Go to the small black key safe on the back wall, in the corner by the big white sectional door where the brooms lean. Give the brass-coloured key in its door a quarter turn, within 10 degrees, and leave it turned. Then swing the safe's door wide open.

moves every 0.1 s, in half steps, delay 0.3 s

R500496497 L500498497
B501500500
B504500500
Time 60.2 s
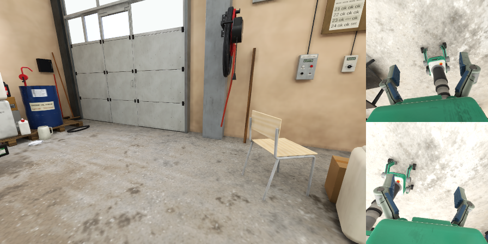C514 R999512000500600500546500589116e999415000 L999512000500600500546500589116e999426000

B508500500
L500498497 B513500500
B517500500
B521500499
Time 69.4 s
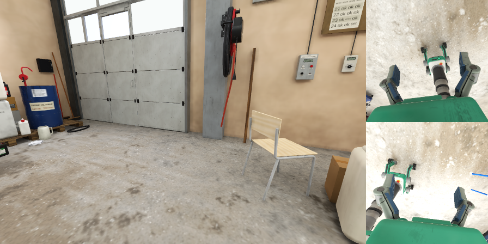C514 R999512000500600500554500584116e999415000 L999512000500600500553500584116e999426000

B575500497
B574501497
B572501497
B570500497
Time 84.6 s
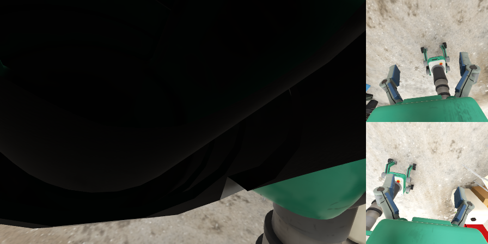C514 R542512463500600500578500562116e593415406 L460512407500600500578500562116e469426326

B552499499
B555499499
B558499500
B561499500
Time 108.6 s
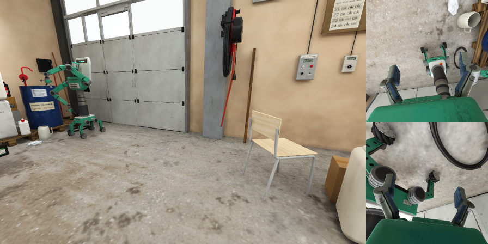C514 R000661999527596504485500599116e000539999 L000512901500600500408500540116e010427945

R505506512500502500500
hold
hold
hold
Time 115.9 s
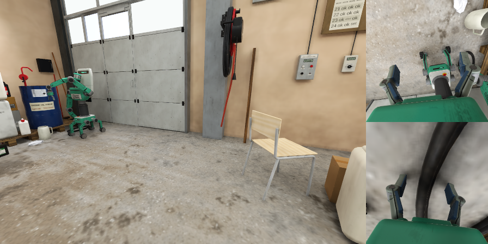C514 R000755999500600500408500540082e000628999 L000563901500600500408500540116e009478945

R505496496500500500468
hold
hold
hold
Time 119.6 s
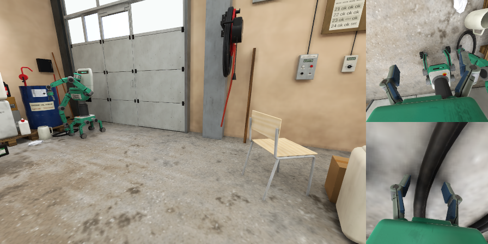C514 R000754999500600500409500540070e000615999 L000563901500600500408500540116e009478945

R504430517506534492500
R509442524508536491513
R510454531508536491500
R512462537508538491506
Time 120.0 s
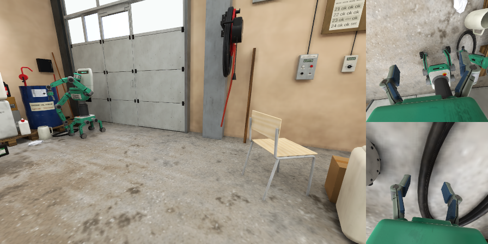C514 R000741999502600501413501549070e000604999 L000563901500600500408500540116e009478945

R512468542505538491500
R510472541505536491507
R512474542506536492500
R513472541506536492507
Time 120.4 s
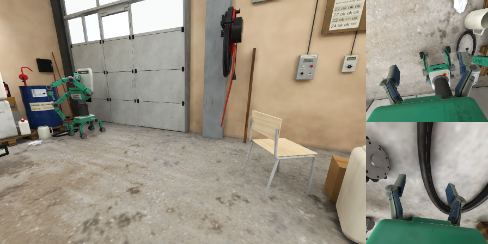C514 R000731999509599505428503570089e000596999 L000563901500600500408500540116e009478945

R512472542505536491500
R512472542507536489506
R513474541507534489500
R515472540505536491507
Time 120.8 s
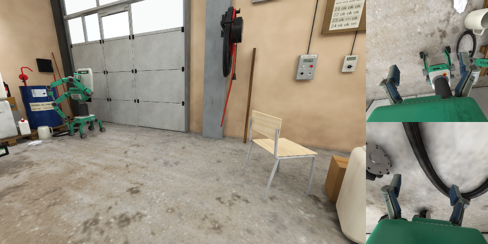C514 R000726999516599506449503586103e000594999 L000563901500600500408500540116e009478945

R513472541506536492500
R512474539506534492500
R506482523503520495500
R502492512500508497500
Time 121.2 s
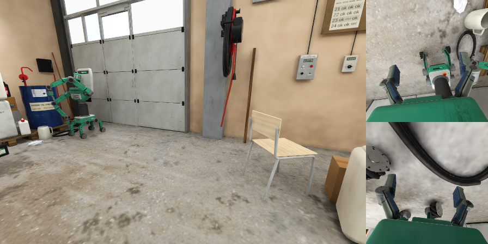C514 R000721999524597505473502596116e000591999 L000563901500600500408500540116e009478945

hold
R500498500
hold
R500494500 L503494500
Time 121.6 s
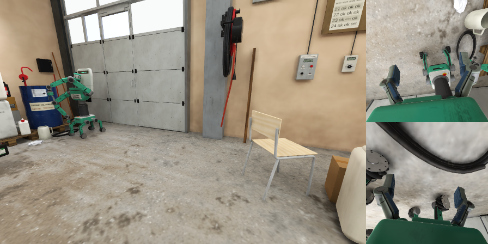C514 R000718999528596503489500599116e000589999 L000563901500600500408500540116e010478945

R500488500e500492503 L501488502e496494498
R500480500e500484503 L501480502e496486498
R502474499e501478502 L503474503e496478498
R503468500e502472499 L504468502e496474498
R501460502e502464499 L503460500e496468498
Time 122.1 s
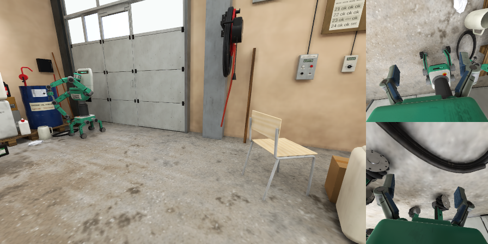C514 R000717999529596503489500599116e000589999 L000562901500600500408500540116e010477945

R500454500e500458500 L503454500e496462498
R500450500e498454501 L503450500e496460498
R502444499e496450498 L503444500e497458500
R501446502e497452497 L501446502e497460500
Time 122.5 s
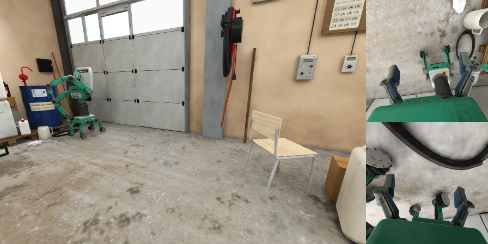C514 R000711999529596503489500599116e000583999 L000556901500600500408500540116e010471945

R500450500e499454498 L501450502e497460500
R500456500e500458500 L501456502e496462498
R502456499e501458502 L503456500e496462498
R501456502e500458500 L504456502e496462498
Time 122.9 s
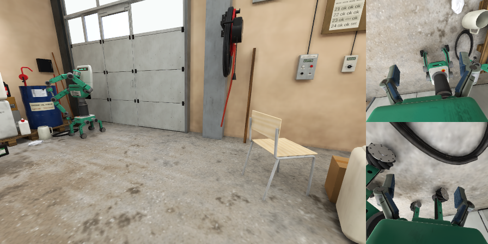C514 R000700999529596503489500599116e000572999 L000545901500600500408500540116e010461945

R501452502e500456500 L504454502e496462498
R500454500e500458500 L501456502e496462498
R502454499e500458500 L501454502e496462498
R502456499e502460499 L503456500e496462498
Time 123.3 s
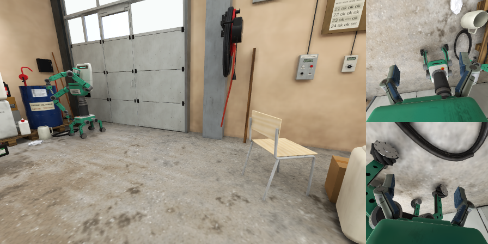C514 R000691999529596503489500599116e000563999 L000536901500600500408500540116e010452945

R500454500e500456500 L504452502e496460498
R500454500e500458500 L504454502e496460498
R501454502e500458500 L503454500e496462498
R501456502e502460499 L503456500e495464497
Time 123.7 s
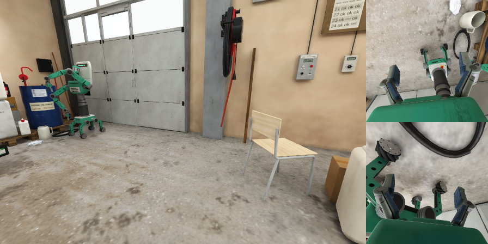C514 R000682999529596503489500599116e000555999 L000528901500600500408500540116e010444946

R501456502e502460499 L503456500e493462498
R502452499e500456500 L503454503e494460499
R502452499e500456500 L503452503e496460498
R500454500e500458500 L503454500e496462498
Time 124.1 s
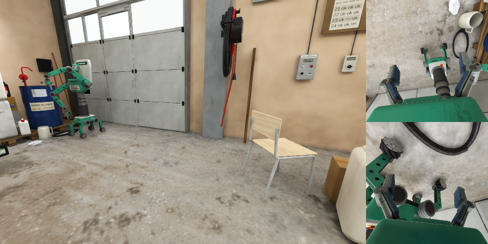C514 R000673999529596503489500599116e000546999 L000519901500600500408500540116e010435945

R501458502e500460500 L503456500e495464497
R501456502e500460500 L503456500e495464497
R500456500e500458500 L503456503e496462498
R500452500e500456500 L504454502e496462498
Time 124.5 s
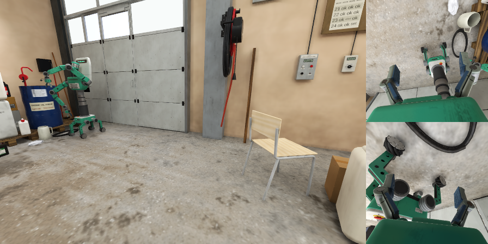C514 R000664999529596503489500599116e000536999 L000510901500600500408500540116e010425946

R503454500e500458500 L503454500e496462498
R503456500e502460499 L503454500e495462497
R501456502e502458499 L504456502e493462498
R500452500e500456500 L504454502e494462499
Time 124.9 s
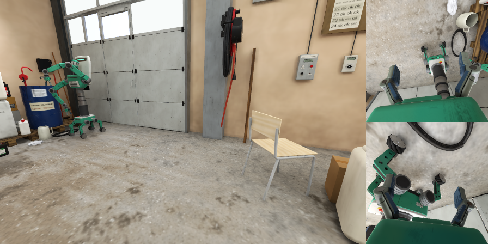C514 R000656999529596503489500599116e000528999 L000501901500600500408500540116e010417946

R500454500e500458500 L503454500e495462497
R503454500e500456500 L501452502e495462497
R503454500e500458500 L503454503e495462497
R502454499e500458500 L504456502e496462498
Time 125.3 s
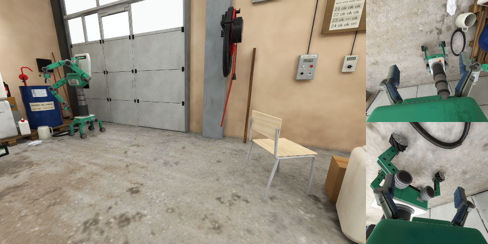C514 R000647999529596503489500599116e000519999 L000492901500600500408500540116e010408946

R500454500e500458500 L504454502e496462498
R501454502e500458500 L503454500e493462498
R501454502e500456500 L503452500e493462498
R501454502e500456500 L504454502e495462497
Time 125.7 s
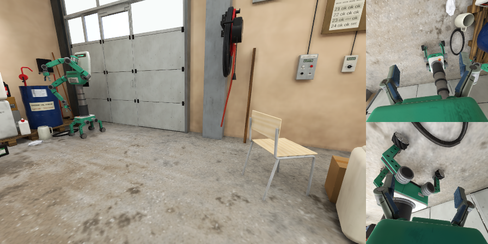C514 R000638999529596503489500599116e000510999 L000483901500600500408500540116e010399946

R503454500e500456500 L504454502e496462498
R503454500e500458500 L504456502e495464497
R501458502e502460499 L503458500e493464498
R500464500e504464499 L503464500e492466496
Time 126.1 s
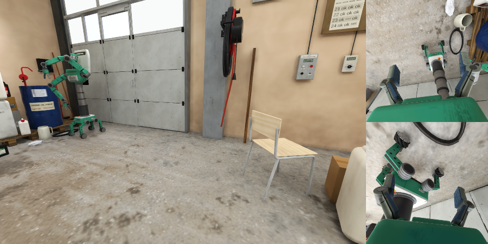C514 R000629999529596503489500599116e000501999 L000474901500600500408500540116e010390946

R501470502e506470501 L503470503e493470495
R502476499e503478500 L504478502e493480495
R501484502 L504484502e495492497
hold
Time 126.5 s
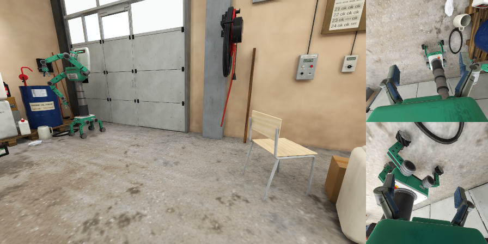C514 R000621999529596503489500599116e000493999 L000466901500600500408500540116e010381945

R501494502
hold
hold
hold
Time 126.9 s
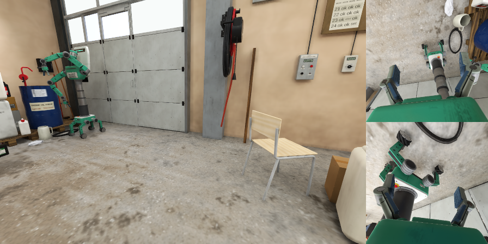C514 R000618999529596503489500599116e000490999 L000463901500600500408500540116e010378945

R501492502 L503492500
R501482502e500484500 L503480500e493490498
R503464500e502468499 L504464502e493472498
R502450499e499454498 L504448502e494458499
R503442500e496448498 L504444502e497458500
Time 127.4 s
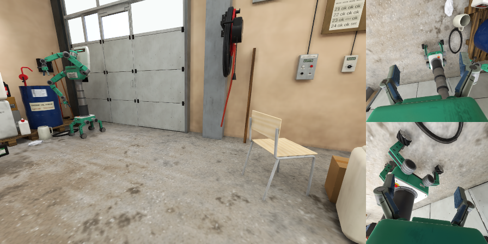C514 R000617999529596503489500599116e000489999 L000463901500600500408500540116e010378945

R501446502e497450500 L504446502e496460498
R502452499e499454498 L504452502e495462497
R503462500e503462500 L504460502e492464496
R503474500e506474501 L504474502e491476495
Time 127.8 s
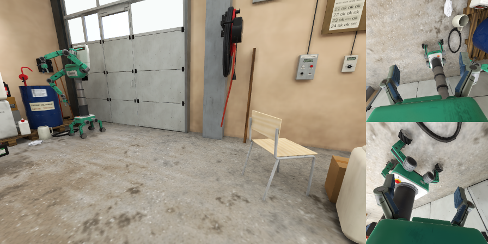C514 R000607999529596503489500599116e000481999 L000452901500600500408500540116e010369946

hold
hold
L503498500
hold
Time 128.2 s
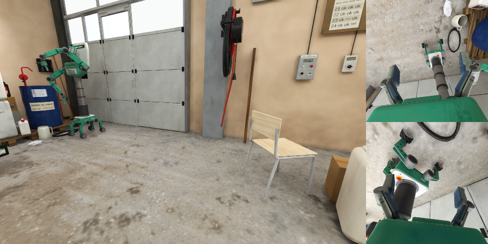C514 R000601999529596503489500599116e000473999 L000446901500600500408500540116e010361945

R501496502
B498500500
B491499498
B481498495
B471497492
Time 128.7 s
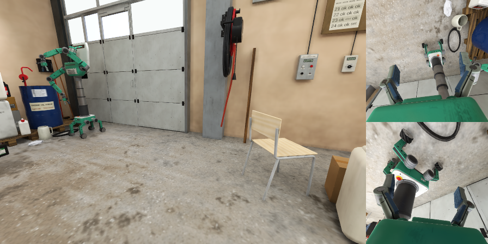C514 R000601999529596503489500599116e000473999 L000446901500600500408500540116e010361945

L505492512 B462496490
B453495487
B446494485
B440494484
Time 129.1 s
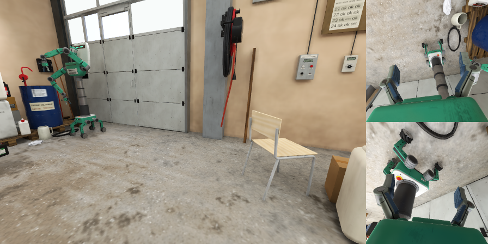C514 R000601999529596503490500600116e000473999 L000447907500600500409500541116e011361952

B435493483
B430493481
B428493480
B427493480
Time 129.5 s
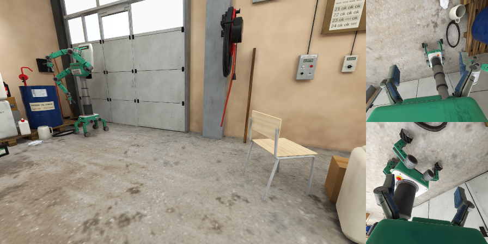C514 R000601999529596502494500600116e000473999 L000446931500600500411500545116e014361971

B428493480
B430493481
B434494482
B438494483
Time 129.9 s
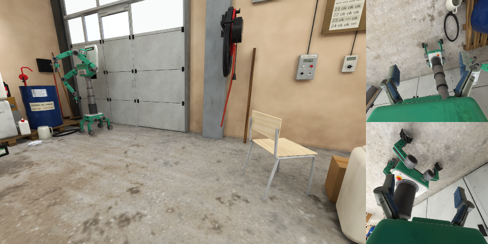C514 R000601999529596500500500600116e000473999 L000446962500600500413500550116e020361998

B444494484
B451495486
B459496489
B468497492
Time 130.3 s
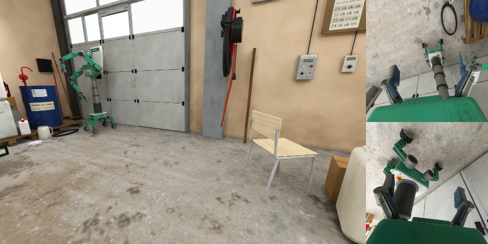C514 R000601999529596498505500600116e000473999 L000446990500600500416500554116e027361999

B477497494
B487498496
B496497496
B502490490
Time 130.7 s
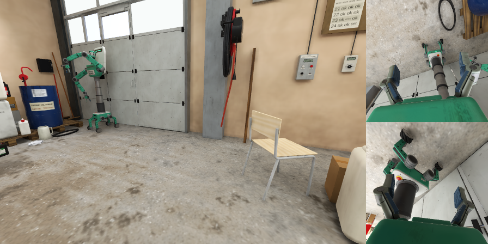C514 R000601999529596497508500600116e000473999 L000446999500600500418500557116e033361999

B505478479
B506464467
B507453456
B508444448
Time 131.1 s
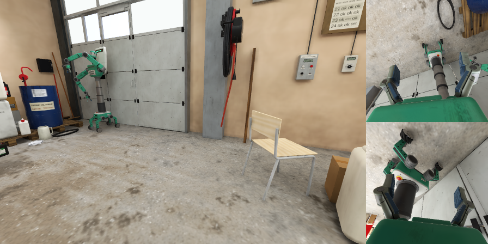C514 R000601999528596497510500599116e000473999 L000446999500600500419500558116e031361999

B509438442
B509434437
B509434436
B509436438
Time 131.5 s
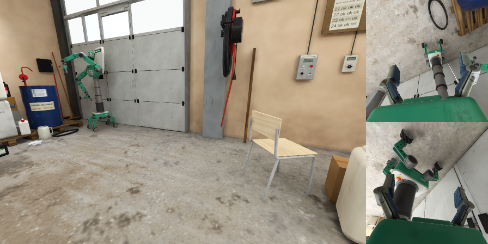C514 R000600999528596494522500598116e000473999 L000446999500600500426499568116e004361999

B508441442
B507448448
B506457457
B505467468
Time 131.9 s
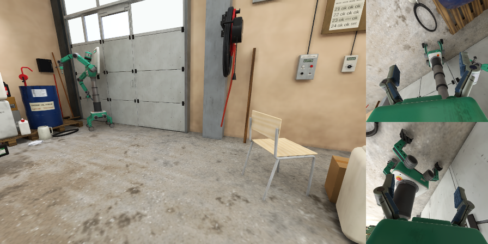C514 R000601999527596489539500592116e000473999 L000446999501600500440501580116e000361999

B503480481
hold
hold
hold
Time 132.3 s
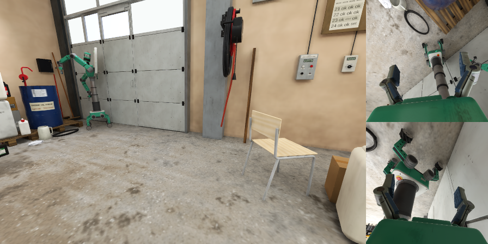C514 R000601999525596485550500586116e000473999 L000446999501600499450501587116e000360999

hold
hold
hold
hold
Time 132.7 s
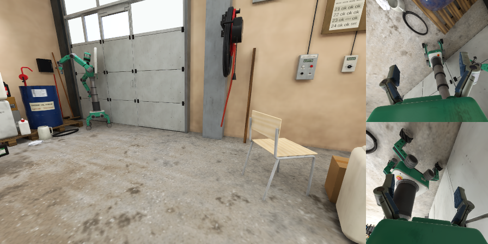C514 R000601999525596485551500586116e000473999 L000446999500600500451500587116e000360999

hold
hold
hold
R502496499 L505498496 B500500500
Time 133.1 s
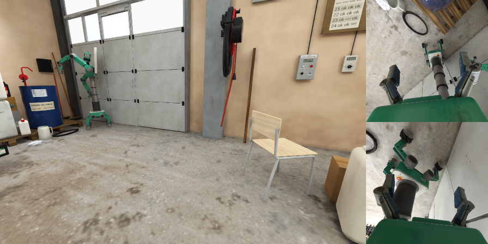C514 R000601999525596485551500586116e000473999 L000446999500600500451500587116e000361999

B502496500
B508488499
B516476499
B523465498
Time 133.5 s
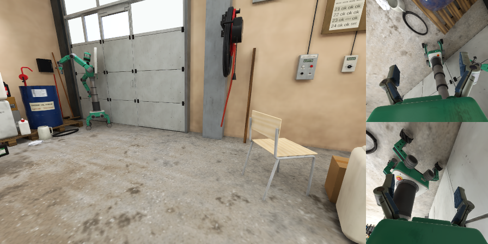C514 R000601999525596485551500586116e000473999 L000446999500600500451500587116e000361999

B528456498
R496504508 B532449497
B535445497
B536445497
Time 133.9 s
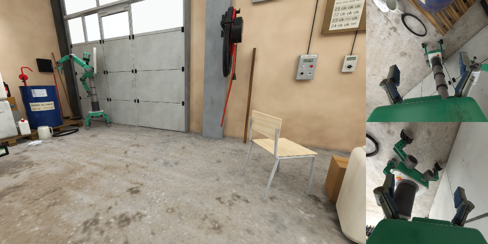C514 R000600999524596486552500586116e000473999 L000446999499600501452499587116e000361999

B536447497
B533451497
B529458497
B523466498
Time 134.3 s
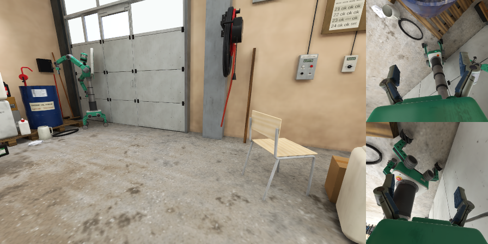C514 R000601999525596485552500585116e000473999 L000446999500600500452500588116e000361999

B516475499
B508487499
hold
hold
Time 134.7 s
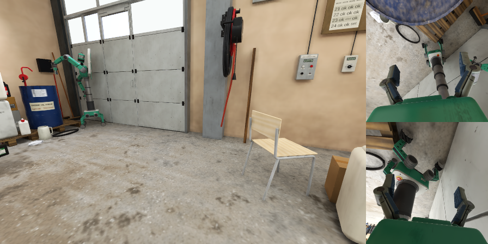C514 R000601999525596484553500585116e000473999 L000446999501600500453501588116e000361999

hold
hold
hold
hold
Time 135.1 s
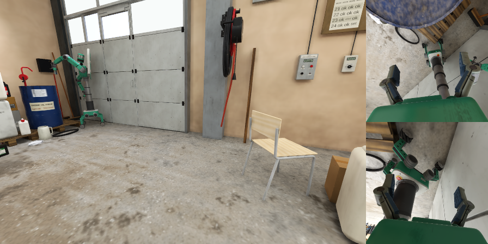C514 R000601999524596485553500585116e000473999 L000446999500600500453500588116e000360999

hold
hold
L504496499
hold
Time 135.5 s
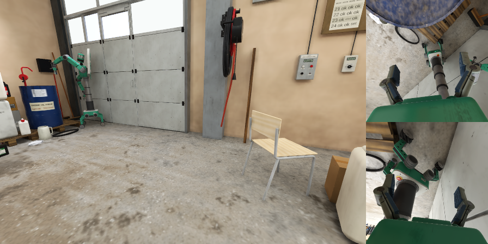C514 R000601999524596485553500585116e000473999 L000446999500600500453500588116e000361999

R502496499 L505498496 B501499501
L504498499 B505492505
B513479513
B522466522
